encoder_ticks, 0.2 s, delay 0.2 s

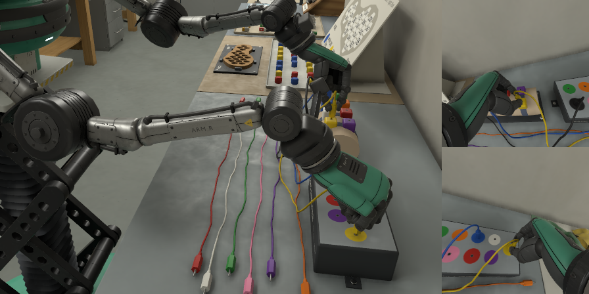R joints 46 12 -3 61 14 -62 20, 695 -275 95, 13 24 -96, 95 -31 5, 0, tips 14 38 123, 16 58 125, 6 45 63, -10 43 56, -22 42 51. L joints 55 8 -38 67 14 -70 57, 677 50 138, 12 -27 -96, -95 -31 -3, 0, tips 17 -38 124, 16 -58 125, 7 -45 63, -10 -43 56, -22 -42 51. Torso joints 309. Base. Camera 555 -814 508, -12 86 -49, 99 14 1
2576,2186,2009,2745,2208,1343,2274,0,14,38,123,16,58,125,6,45,63,-10,43,56,-22,42,51,2675,2134,1611,2812,2206,1254,2695,0,17,-38,124,16,-58,125,7,-45,63,-10,-43,56,-22,-42,51,309,0,0,2048

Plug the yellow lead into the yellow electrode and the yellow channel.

2576,2183,2008,2698,2210,1383,2263,0,21,72,105,24,22,104,6,45,63,-10,43,56,-22,42,51,2666,2125,1606,2775,2197,1287,2697,0,20,-73,104,24,-22,103,7,-45,63,-10,-43,55,-22,-42,51,309,0,0,2048
